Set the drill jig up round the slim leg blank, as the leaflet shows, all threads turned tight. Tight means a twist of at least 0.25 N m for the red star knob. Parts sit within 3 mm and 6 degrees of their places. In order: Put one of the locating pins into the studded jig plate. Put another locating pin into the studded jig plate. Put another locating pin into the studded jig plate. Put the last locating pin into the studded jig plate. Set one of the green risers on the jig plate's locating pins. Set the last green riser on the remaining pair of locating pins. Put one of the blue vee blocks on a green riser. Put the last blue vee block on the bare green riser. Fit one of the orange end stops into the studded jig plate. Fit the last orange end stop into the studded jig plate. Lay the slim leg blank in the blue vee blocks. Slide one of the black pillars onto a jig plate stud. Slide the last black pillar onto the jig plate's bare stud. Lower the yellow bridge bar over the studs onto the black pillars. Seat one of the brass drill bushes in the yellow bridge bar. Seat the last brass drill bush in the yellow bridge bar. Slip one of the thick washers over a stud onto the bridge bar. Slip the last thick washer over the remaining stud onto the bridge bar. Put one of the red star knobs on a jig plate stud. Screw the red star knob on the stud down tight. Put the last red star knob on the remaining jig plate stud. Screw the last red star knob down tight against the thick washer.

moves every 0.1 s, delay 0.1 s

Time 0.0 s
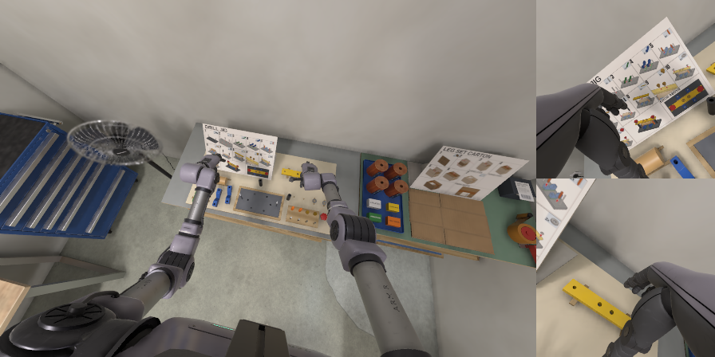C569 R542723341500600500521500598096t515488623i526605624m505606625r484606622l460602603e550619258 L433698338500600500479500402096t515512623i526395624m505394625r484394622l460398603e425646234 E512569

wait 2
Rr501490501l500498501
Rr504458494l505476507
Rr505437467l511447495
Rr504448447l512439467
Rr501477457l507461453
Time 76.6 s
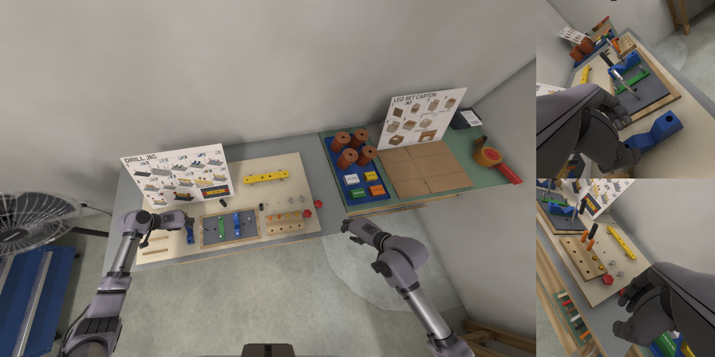C566 R581685273500600500443500582022t515529624i522566626m505565625r489540566l473538560e613626175 L405714284500600500405500470036t515479624i523427625m505428625r489460566l473462559e398639206 E500566

L500521500t500499500i500502500m500501500
L500519500t500495500i500505500m500504500
L500515500m500504500
L500509500t500496500i500505500m500504500
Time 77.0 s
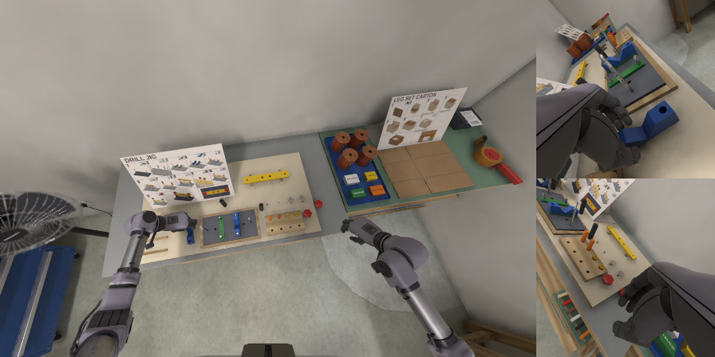C566 R581685273500600500443500582022t515529624i522566626m505565625r489540566l473538560e613626175 L405721284500600500405500469031t515476624i522431625m505430625r489460566l473462559e401641209 E500566

Lt500496500i500505500m500504500
Lt500496500i500505500m500504500
Lt500496500i500505500m500504500
Lt500501500i500501500m500504500
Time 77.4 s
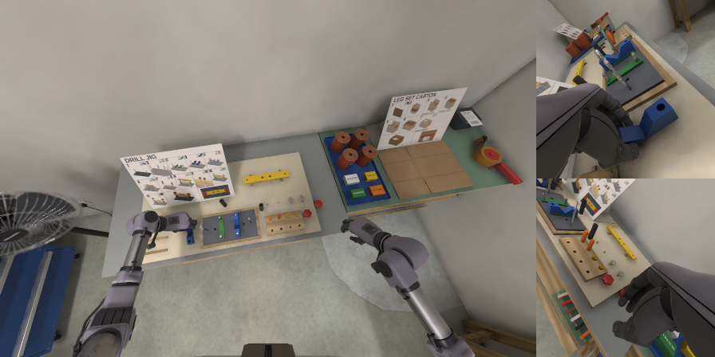C566 R581685273500600500443500582022t515529624i522566626m505565625r489540566l473538560e613626175 L405723284500600500405500469022t515472624i522435626m505435625r489460566l473462559e403642210 E500566

Lm500502500
Lt502483495i499509497m500506497r500500499l500500499
Lt504466487i499517494m500513494r500500497l500500497
Lt505456478i498523491m500519490
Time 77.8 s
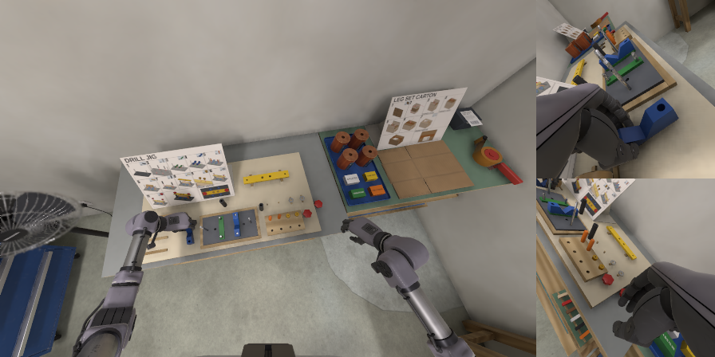C566 R581685273500600500443500582022t515529624i522566626m505565625r489540566l473538560e613626175 L405723284500600500405500469019t515471624i522437625m505437625r489460565l473462559e403642210 E500566

Lt505459479r500500497
L500498501t506459479i498523490r500500497l500500498
L500488501m500520490l500500498
L502478505i498524490r500500497l500500498
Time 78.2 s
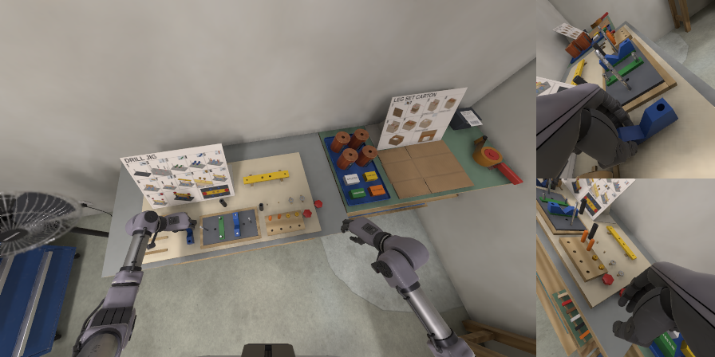C566 R581685273500600500443500582022t515529624i522566626m505565625r489540566l473538560e613626175 L405722284500600500405500469017t514469624i522437625m505437625r489460561l473462556e402642210 E500566

L508475519500501500500r500499497l500500498
L515478535500502500500
L522484548500503500500r500499498l500499498
L526490552500503500500
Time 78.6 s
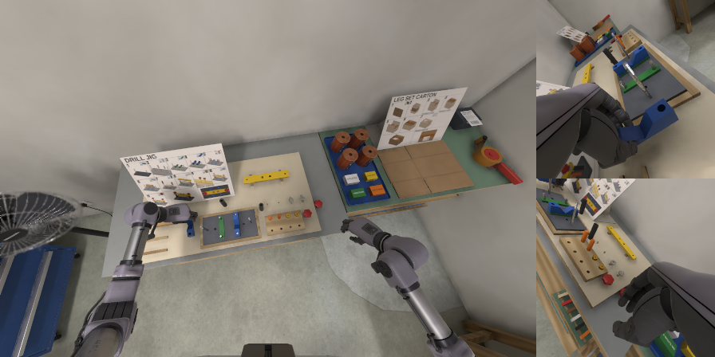C566 R581685273500600500443500582022t515529624i522566626m505565625r489540566l473538560e613626175 L411712297500600500404500472017t514469624i522437625m505437625r488459558l473462553e406643218 E500566

L534493543500504500500
L542493528500505500500r500499499l500499499
L545494499500505500500
L545494475500504500500
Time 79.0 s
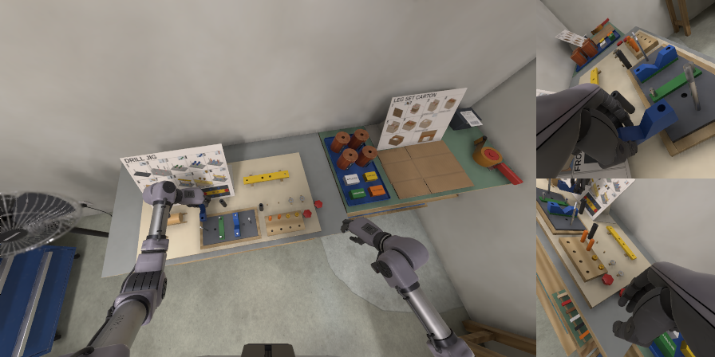C566 R581685273500600500443500582022t515529624i522566626m505565625r489540566l473538560e613626175 L427709309500600500402500478017t514469624i522437625m505437625r488458556l472461552e420646229 E500566

L540496458500503500500r500499499l500499499
L536496457500503500500
L527499467
L517502479
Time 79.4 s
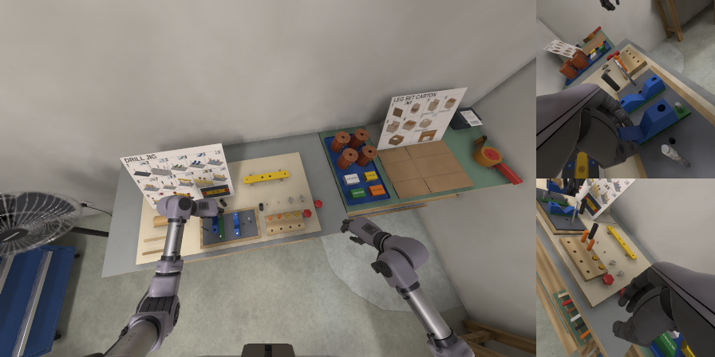C566 R581685273500600500443500582022t515529624i522566626m505565625r489540566l473538560e613626176 L441708294499600500402499482017t514469624i522437625m505437625r488457556l472460551e426651215 E500566

L509504490500501499500
L503504496
hold
hold
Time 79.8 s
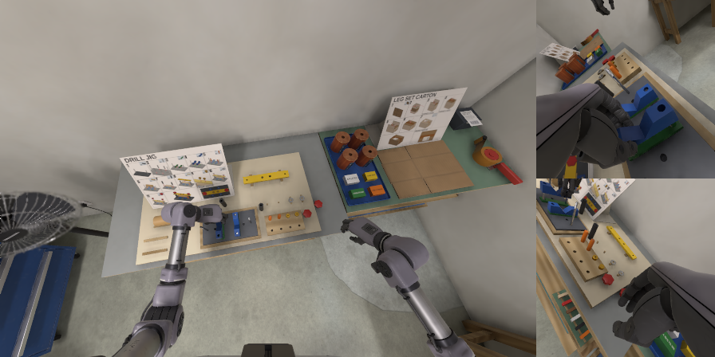C566 R581685273500600500443500582022t515529624i522566626m505565625r489540566l473538560e613626176 L444709290500600501402500483017t514469624i522437625m505437625r488457556l472460551e430652210 E500566

hold
L501503500497500499500
L501505501495500498500
L501507501
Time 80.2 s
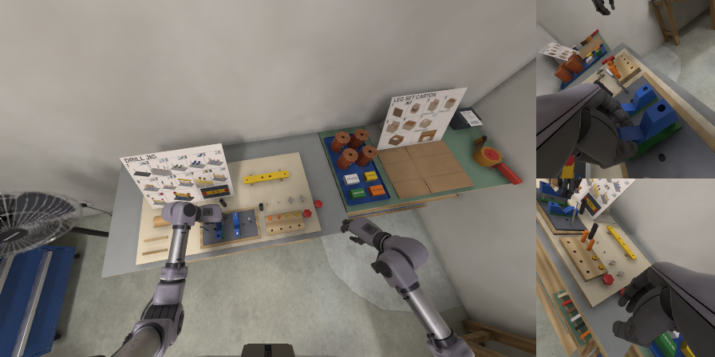C566 R581685273500600500443500582022t515529624i522566626m505565625r489540566l473538560e613626175 L445710290501600497402501483017t514469624i522437625m505437625r488457556l472460551e430652212 E500566

L500508500
L500505499
Lt508459479
hold
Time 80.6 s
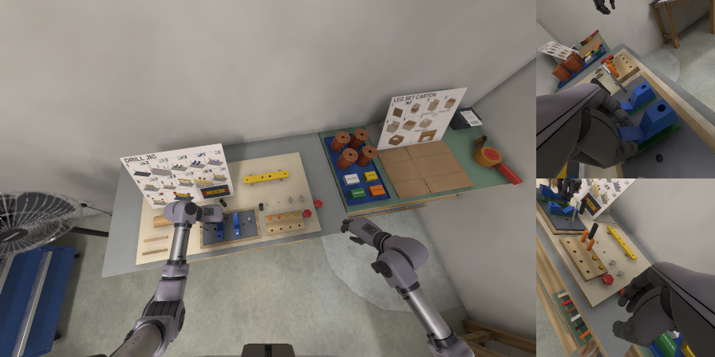C566 R581685273500600500443500582022t515529624i522566626m505565625r489540566l473538560e613626175 L445712290502600496402501483017t514469624i522437625m505437625r488457556l472460551e430652212 E500566

hold
L500500500
hold
L500502500
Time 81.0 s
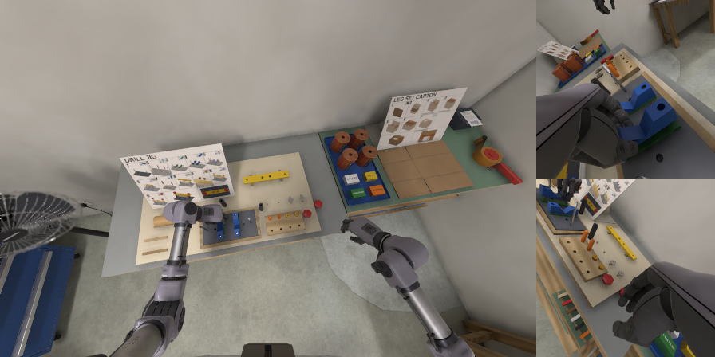C566 R581685273500600500443500582022t515529624i522566626m505565625r489540566l473538560e613626175 L444712290502600496402501483017t515470624i522437625m505437625r488457556l472460551e430652212 E500566

L500506500
L500509500
L500510500
L500509500t504474490i499515495m500512495
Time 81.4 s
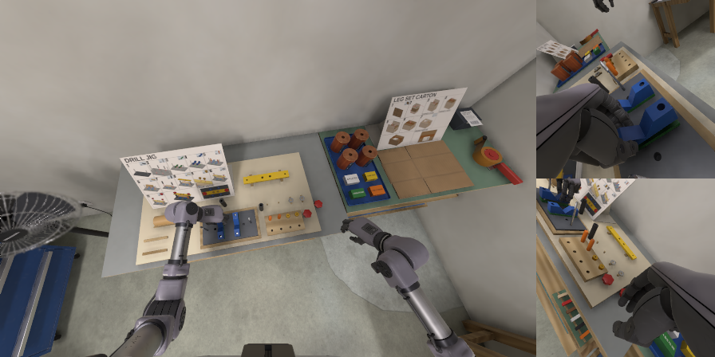C566 R581685273500600500443500582022t515529624i522566626m505565625r489540566l473538560e613626175 L444715290502600496402501483017t515470624i522437625m505437625r488457556l472460551e431652213 E500566

Lt501495499i500503499m500502499
L500501500t500501500i500499500m500499500
hold
Lt500500499i500499500m500499500
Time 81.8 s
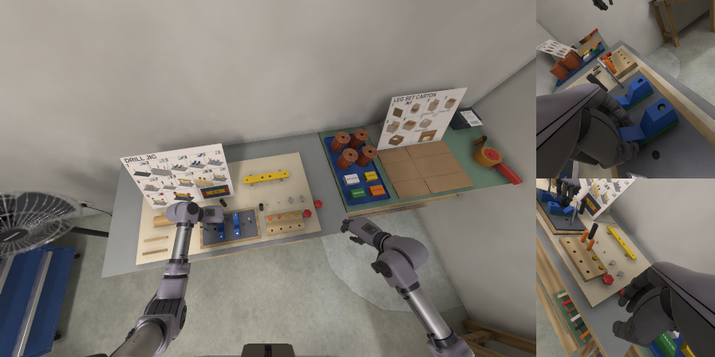C566 R581685273500600500443500582022t515529624i522566626m505565625r489540566l473538560e613626175 L444717290502600496402501483021t515472624i522435626m505436625r488457556l472460551e431652213 E500566

Lt500500499
Lt500503500i500496500m500496500
Lt500507500i501493500m500491500r500502504l500501503
Lt500507500r500503506l500501504
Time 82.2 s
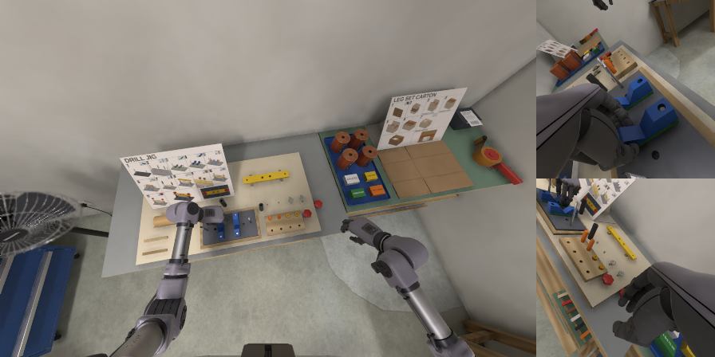C566 R581685273500600500443500582022t515529624i522566626m505565625r489540566l473538560e613626175 L444717290502600496402501483026t515474624i522433626m505433625r488457556l472460551e431652213 E500566

Lt500504500m500496500r500503507l500501504
L500499500r500501506l500501505
L500492500r500500504
L500482500t500498501i500503500r500499503l500501504
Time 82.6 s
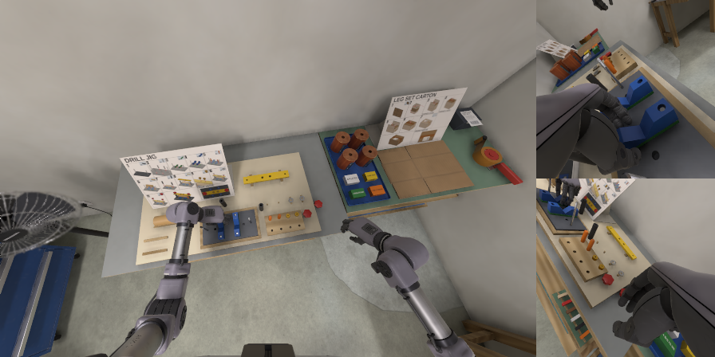C566 R581685273500600500443500582022t515529624i522566626m505565625r489540566l473538560e613626175 L445717290502600496402501483037t515479624i523428626m505427625r489461564l473462557e431652213 E500566

L504472501500503500500t500496501i500504500m500504501
L509467502500506501500t501490499i500506499m500504499r500499500l500500501
L517466503501511501500t500499500i500501500m500501500r500500501
L522468503502515500500t499500500m500501500
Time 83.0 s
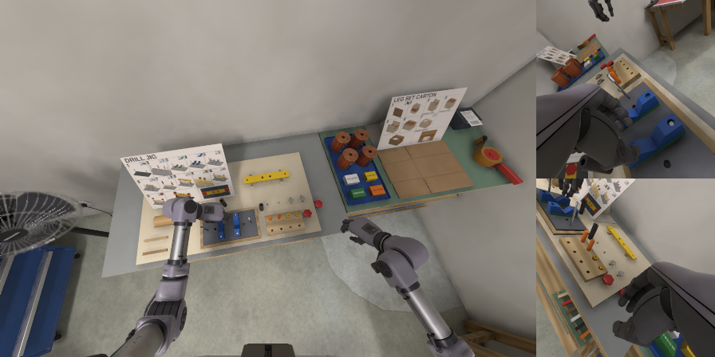C566 R581685273500600500443500582022t515529624i522566626m505565625r489540566l473538560e613626175 L447705290500600497401500489026t516473624i522433625m505431625r489459565l473462559e431652213 E500566

L525469503501516500500t499502500i500499500
L524470503501516500500
L519476503501513500500m500501500
L514483502501509500500
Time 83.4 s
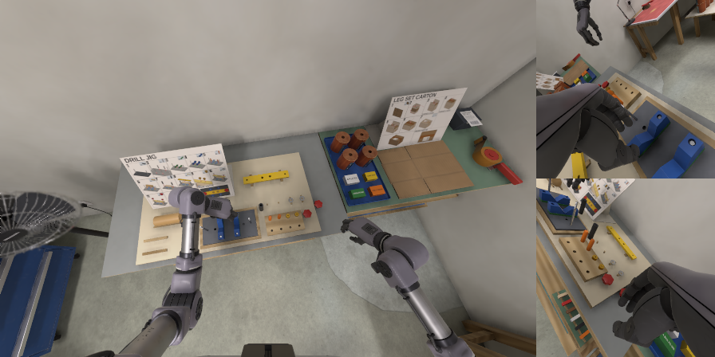C566 R581685273500600500443500582022t515529624i522566626m505565625r489540566l473538560e613626175 L457692291500600500401500511028t515474624i522432625m505431625r489460566l473462559e441653218 E500566

L507491501500505500500
hold
L500500500
hold
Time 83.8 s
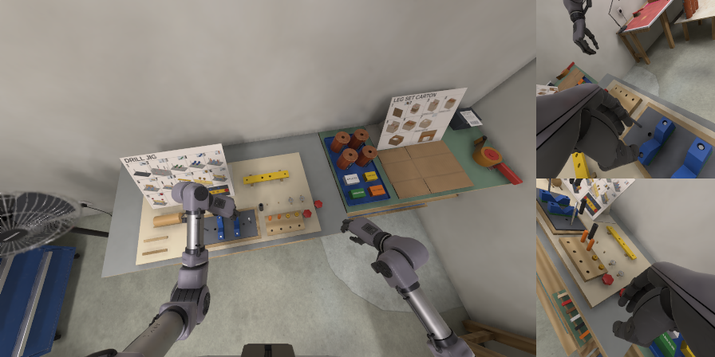C566 R581685273500600500443500582022t515529624i522566626m505565625r489540566l473538560e613626175 L459688292500600500402500518028t515474624i522432625m505431625r489460566l473462559e446652222 E500566

hold
B500492494
B501477485
B502461475
B502450468
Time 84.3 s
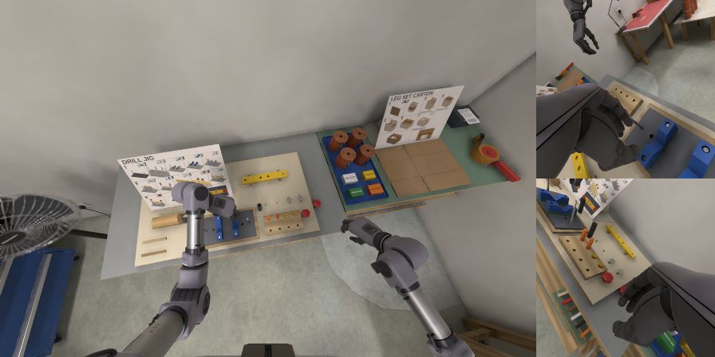C566 R582686271500600500444500583022t515529624i522566626m505565625r489540566l473538560e615626172 L460688292500600500402500519028t515474624i522432625m505431625r489460566l473462559e450652223 E500566

B502444464
B502444464
B502449467
B501460474
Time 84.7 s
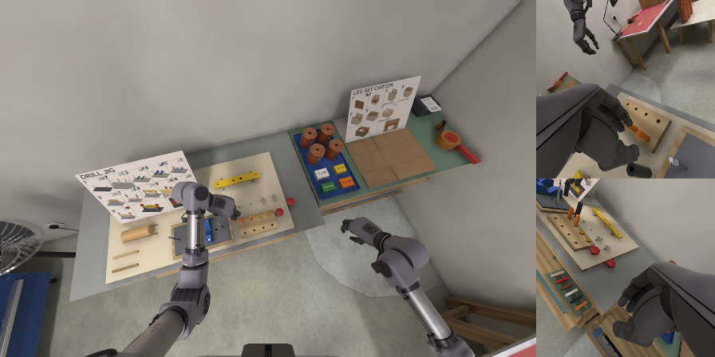C566 R586686271500600500444500583022t515529624i522566626m505565625r489540566l473538560e615626173 L464689292500600500402500519028t515474624i522432625m505431625r489460566l473462559e450653222 E500566

B501475484
hold
hold
hold
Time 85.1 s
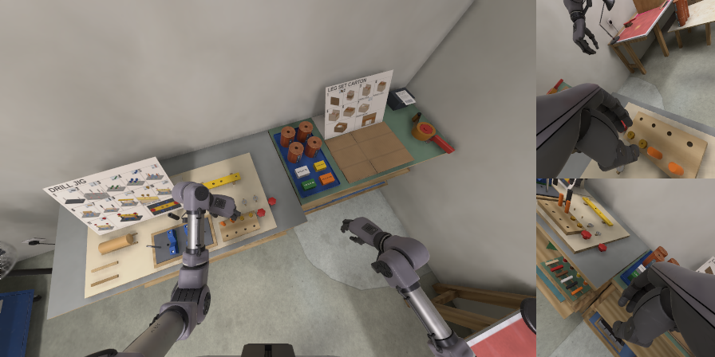C566 R578686272500600500443500582022t515529624i522566626m505565625r489540566l473538560e609626175 L456689291500600500402500518028t515474624i522432625m505431625r489460566l473462559e443652221 E500566

hold
hold
hold
hold
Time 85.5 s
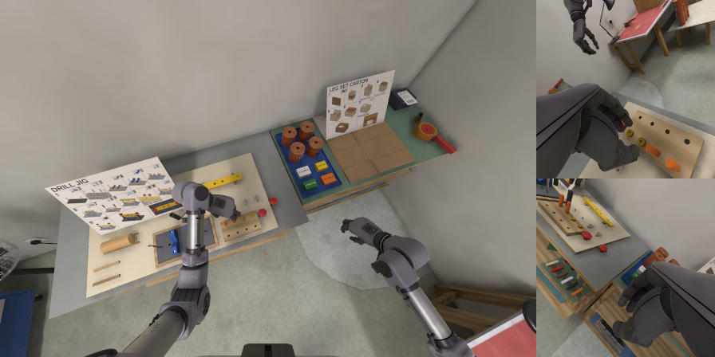C566 R574684273500600500443500582022t515529624i522566626m505565625r489540566l473538560e605625175 L452687292500600500402500518028t515474624i522432625m505431625r489460566l473462559e438651223 E500566

L500506500
L501513500
L501520500
L501524500
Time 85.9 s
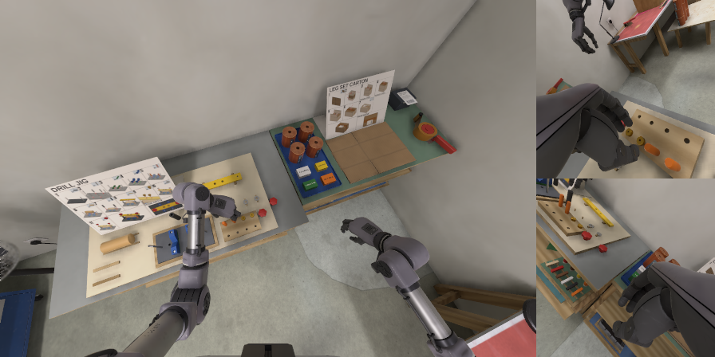C566 R574684273500600500443500582022t515529624i522566626m505565625r489540566l473538560e605625175 L452690292500600500402500518028t515474624i522432625m505431625r489460566l473462559e439651222 E500566

L501522500
L501516500
L501509501
L500505500
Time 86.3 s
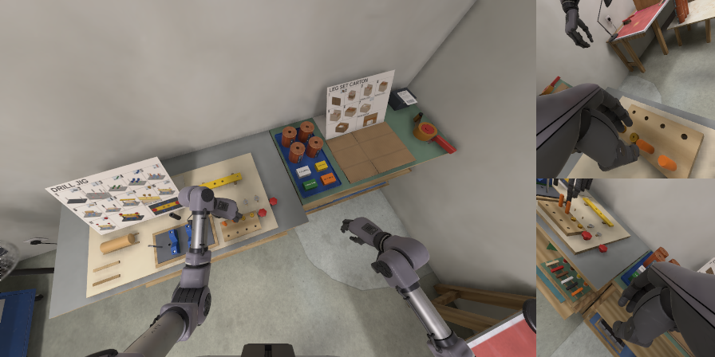C566 R574684273500600500443500582022t515529624i522566626m505565625r489540566l473538560e605625175 L452698292500600500402500518028t515474624i522432625m505431625r489460566l473462559e439651222 E500566

hold
hold
hold
L500506500
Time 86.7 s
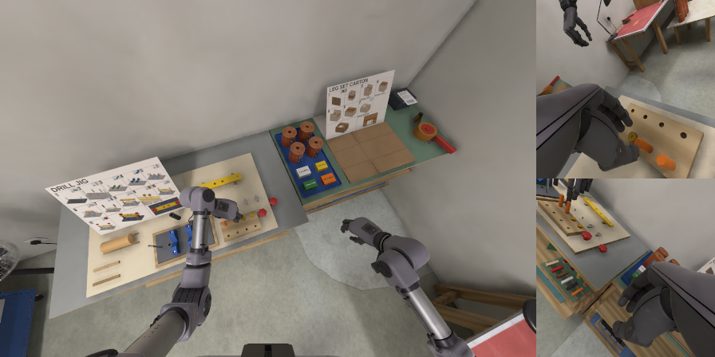C566 R574684273500600500443500582022t515529624i522566626m505565625r489540566l473538560e605625175 L452700292500600500402500518028t515474624i522432625m505431625r489460566l473462559e439651222 E500566

L500512500
L500517500
L500518501i500501500m500502500
L500516500t500496500i500504500m500505500
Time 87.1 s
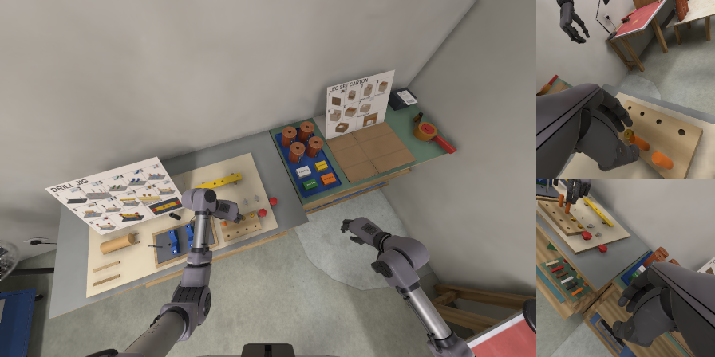C566 R574684273500600500443500582022t515529624i522566626m505565625r489540566l473538560e605625175 L452706293500600500402500518028t515474624i522432625m505432625r489460566l473462559e439651222 E500566

L500513500
L500507500i500504500m500505500
L500503500t500497500i500504500m500505500
Lt500497500i500504500m500505500
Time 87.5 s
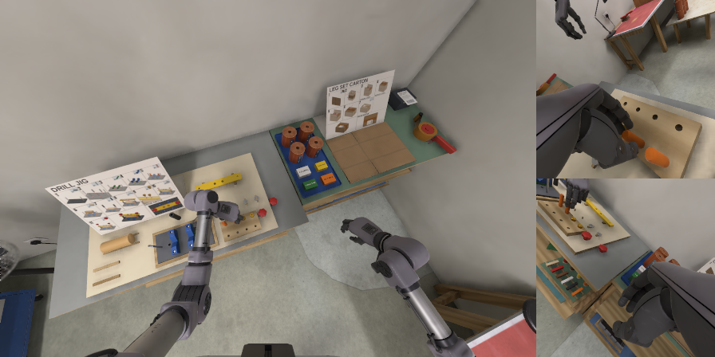C566 R574684273500600500443500582022t515529624i522566626m505565625r489540566l473538560e605625175 L452710293500600500402500518019t515471624i522436625m505437625r489460566l473462559e439651223 E500566

Lt500497500i500505500m500505500
Lt500497500i500505500m500505500
Lt500497500i500505500m500505500
Lt500501500i500505500m500500499
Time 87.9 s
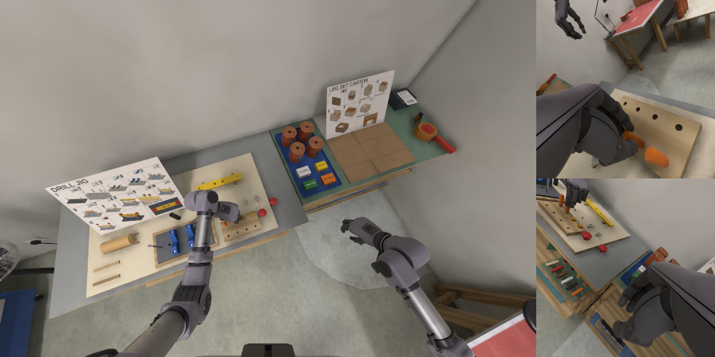C566 R574684273500600500443500582022t515529624i522566626m505565625r489540566l473538560e605625175 L452710293500600500402500518011t515468624i521442625m505443626r489460566l473462559e439651222 E500566

Lt500497499i500501499m500502499r500500499
Lt501489497i500503498m500505497r500500497l500500498
Lt501486496i500504498m500506498
Lr500500497l500500497
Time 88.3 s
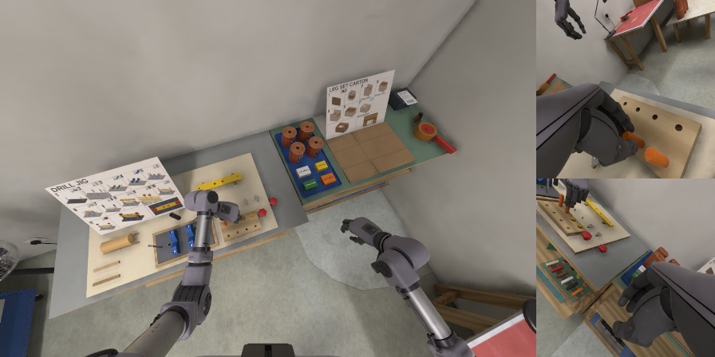C566 R574684273500600500443500582022t515529624i522566626m505565625r489540566l473538560e605625175 L452710292500600500402500518009t515467624i521443625m505444625r489460565l473462558e439651222 E500566

Lt501489497r500500497
Li500506498m500507497r500500497l500500498
L500498500r500500497l500500498
L500490500
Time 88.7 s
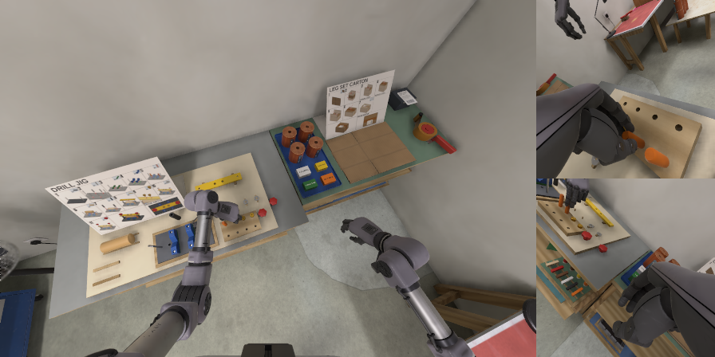C566 R574684273500600500443500582022t515529624i522566626m505565625r489540566l473538560e605625175 L452709292500600500402500518008t515467624i521443625m505444625r489460561l473462555e439651222 E500566

L500481500m500506497r500499497l500499498
L500471500
L497466497r500499497l500499498
L486467488500502500500t501487496m500507497r500499498l500499498
